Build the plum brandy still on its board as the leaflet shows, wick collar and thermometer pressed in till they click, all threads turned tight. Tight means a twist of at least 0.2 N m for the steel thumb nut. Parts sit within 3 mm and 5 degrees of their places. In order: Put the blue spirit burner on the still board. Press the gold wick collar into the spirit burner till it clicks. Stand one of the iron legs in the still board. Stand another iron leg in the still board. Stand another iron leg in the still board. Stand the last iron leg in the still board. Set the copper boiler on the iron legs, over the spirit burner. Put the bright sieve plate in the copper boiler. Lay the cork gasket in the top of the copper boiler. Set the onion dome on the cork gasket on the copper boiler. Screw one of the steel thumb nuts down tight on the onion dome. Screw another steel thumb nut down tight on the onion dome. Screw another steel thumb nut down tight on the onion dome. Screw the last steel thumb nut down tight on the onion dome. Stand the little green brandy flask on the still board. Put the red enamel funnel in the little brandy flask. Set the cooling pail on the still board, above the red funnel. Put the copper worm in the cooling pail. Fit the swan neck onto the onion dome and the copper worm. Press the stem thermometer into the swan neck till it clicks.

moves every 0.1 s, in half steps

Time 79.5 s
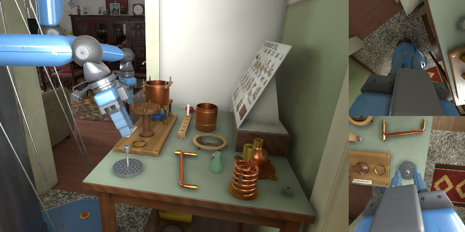C521 R468570396539592502507499400034e366505388 L442594533500600500561500421027e378509493

R499518508 L498560500500514500500
L500540500500510500500
L500520500
L500506500
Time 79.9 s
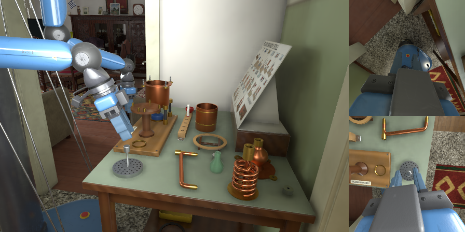C521 R468573397540591502507500400034e366505388 L442604533500600500554500416027e381509495

hold
hold
R502516498
R503530496
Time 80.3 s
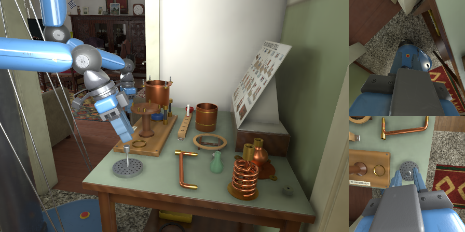C521 R468575397540592502507500400034e366505388 L442604533500600500554500416027e381509495

R500538498
R500540500
R500534500
R500524498
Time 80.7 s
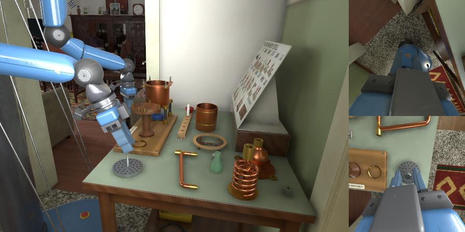C521 R468583397540591502507500400034e368506388 L442604533500600500554500416027e381509495

R498512500
R500504500502500498500
hold
R500500500500500500466
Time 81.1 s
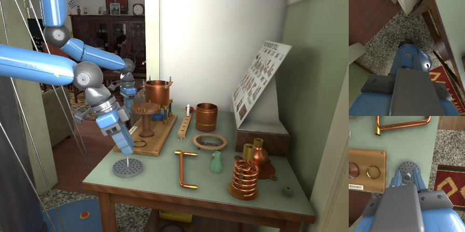C521 R468584397541591503507500400034e369506389 L442604533500600500554500416027e381509495

hold
hold
hold
hold
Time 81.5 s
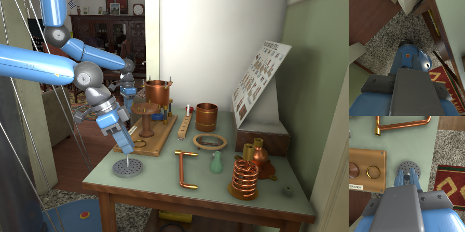C521 R469584397541591503507500400017e369506389 L442604533500600500554500416027e381509495

hold
hold
hold
R500476502500494500500
R500450502500488500500
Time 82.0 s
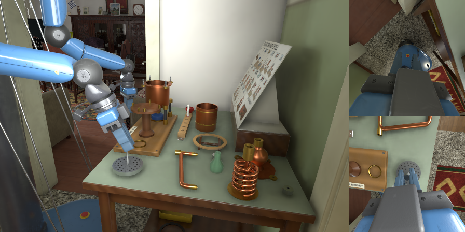C521 R469581397541591504510500401017e368506389 L442604533500600500554500416027e381509495

R499426506500478500500
R501408510500470500500
R502398516500466500500
R503398523500464500500
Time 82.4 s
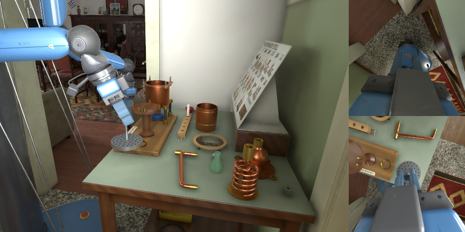C521 R468560400539591513532500405017e366505390 L442604533500600500554500416027e381509495

R506402531500464500500
R508404542500464500500
R508408554500464500500
R509416564500464500500
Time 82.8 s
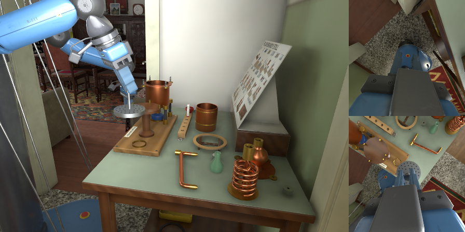C521 R470540410534591523556500417017e372507389 L442604533500600500554500416027e381509495

R511428576502464500500
R514438585502464500500
R517450593500464500500
R516464599500464500500
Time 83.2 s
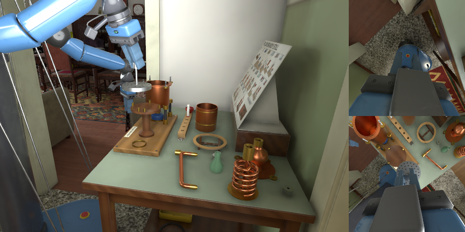C521 R473528428526591531577499436017e387509389 L442604533500600500554500416027e381509495

R515478603502464500500
R515486605502464500500
R515492605500464500500
R517498606500464500500
